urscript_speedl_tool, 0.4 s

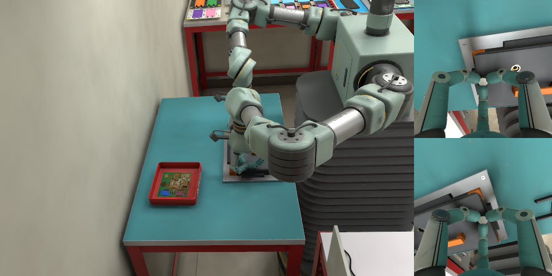R 59 792 1040, 0 100 0, 81 0 59, 13, tips 0 -14 131, 13 7 131, -13 7 132. L 49 792 848, 0 100 0, -33 0 94, 13, tips 0 15 131, 12 -7 131, -12 -7 131. Base. Camera 825, -5 62 78, 100 9 0

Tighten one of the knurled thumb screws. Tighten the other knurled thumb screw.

speedl(in_tool([-0.001, 0.002, 0.000, 0.00, 0.00, 2.05]), a=5) # right
rq_move(255) # right
set_thumb([0.000, 0.000, 0.000]) # right
set_index([0.000, 0.000, 0.000]) # right
set_middle([0.000, 0.000, 0.000]) # right
speedl(in_tool([-0.001, 0.001, 0.000, -0.02, 0.01, 2.05]), a=5) # left
rq_move(255) # left
set_thumb([0.000, 0.000, 0.000]) # left
set_index([0.000, 0.000, 0.000]) # left
set_middle([0.000, 0.000, 0.000]) # left
set_base([0.000, 0.000, 0.000])
